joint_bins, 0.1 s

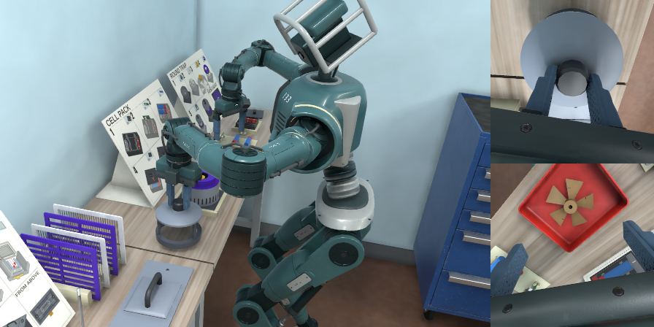R joints 98 45 -90 131 98 -90 117, 322 -133 147, -1 1 -100, 51 86 0, 110. L joints 120 72 -121 126 96 -84 131, 354 303 122, -1 1 -100, -99 17 1, 35. Torso joints 323. Base. Camera 13 1313 807, 15 -87 -47, -98 -20 7

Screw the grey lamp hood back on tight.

128 128 128 128 128 128 128 255 134 126 135 126 137 120 130 1 128 128 128 128
